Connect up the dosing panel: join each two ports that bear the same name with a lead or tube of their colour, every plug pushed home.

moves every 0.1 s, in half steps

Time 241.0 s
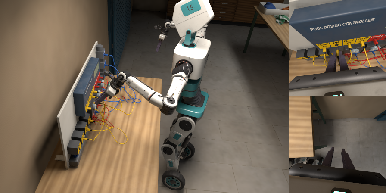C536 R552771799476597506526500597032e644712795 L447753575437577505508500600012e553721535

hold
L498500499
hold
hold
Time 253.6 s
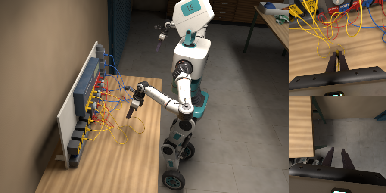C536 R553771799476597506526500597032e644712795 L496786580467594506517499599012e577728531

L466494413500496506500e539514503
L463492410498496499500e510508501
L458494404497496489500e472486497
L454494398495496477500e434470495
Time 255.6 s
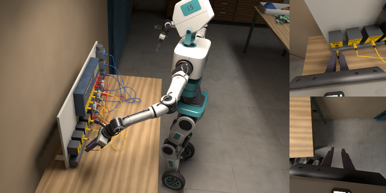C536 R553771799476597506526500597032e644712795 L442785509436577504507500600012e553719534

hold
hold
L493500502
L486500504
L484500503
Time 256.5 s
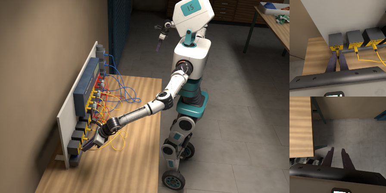C536 R553771799476597506526500597032e643712795 L438785509436577504507500600012e546714537

hold
hold
hold
L486498504501500503500
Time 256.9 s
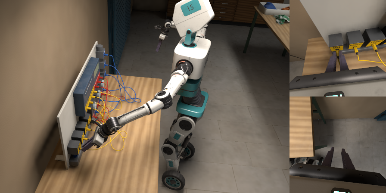C536 R553771799476597506526500597032e644712795 L437785509436577504507500600012e546714537

L477496505501500504500
L472492508500500506500
L468490508501500509500
L470490509501500511500
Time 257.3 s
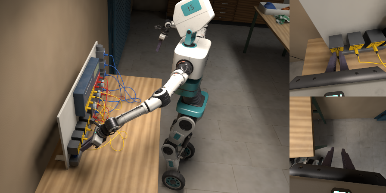C536 R553771799476597506526500597032e643712795 L436785509436577505508500600012e542712539

L474490508500500513500
L479492506501498509500
L486496504501500503500
L492498504500500500500
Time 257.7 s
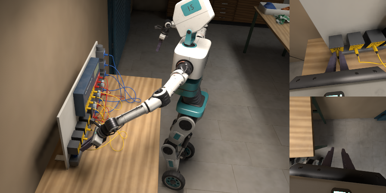C536 R553771799476597506526500597032e644712795 L435785509436577505508499600012e542712539

L497500503498500499500
L497500503
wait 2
L497500501500500500520
hold
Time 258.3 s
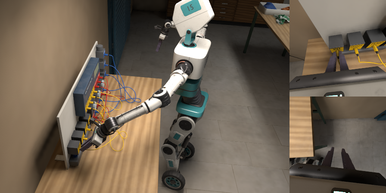C536 R553771799476597506526500597032e644712795 L435785509437577505507500600012e543713538

L500500500
L506498500
L519492500
L534484499e552528475
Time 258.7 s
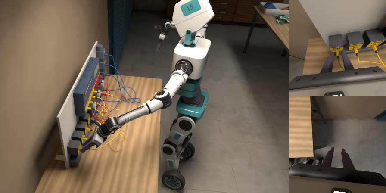C536 R553771799476597506526500597032e644712795 L436785509437577505508500600032e546714537

L556476497501502498500e570532473
L578468494500502494515e584530475
L597464488498500487500
L607468489498500480533
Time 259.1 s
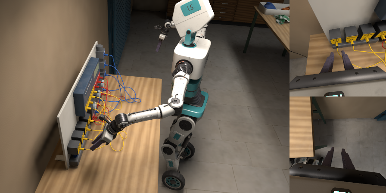C536 R553771799476597506526500597032e644712795 L453778508440580504508501600032e564721532

L613482491499500472500
L608496492498500468527
L582504496499500472500
L551508498500500481500
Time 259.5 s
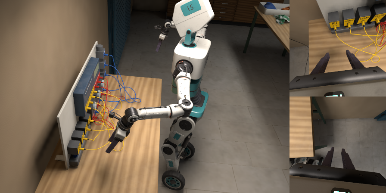C536 R553771799476597506526500597032e644712795 L475775506457590502507501600072e574721531

L525506500
L508504501501502496500
hold
hold
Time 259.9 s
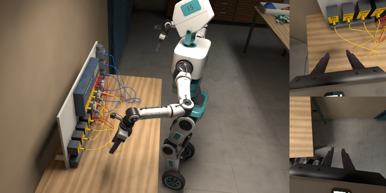C536 R553771799476597506526500597032e644712795 L479776506461592503508500600072e575720530

L499500502
hold
hold
hold
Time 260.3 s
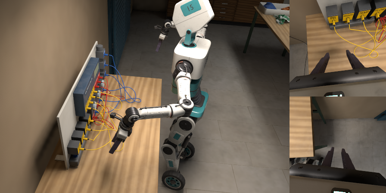C536 R553771799476597506526500597032e644712795 L479776506461592503508500600072e575720530

hold
hold
hold
hold
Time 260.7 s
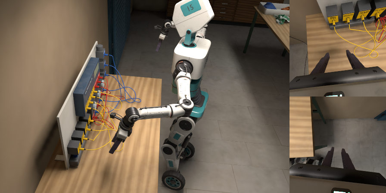C536 R553771799476597506526500597032e644712795 L479776506461592503508500600072e575720530

done
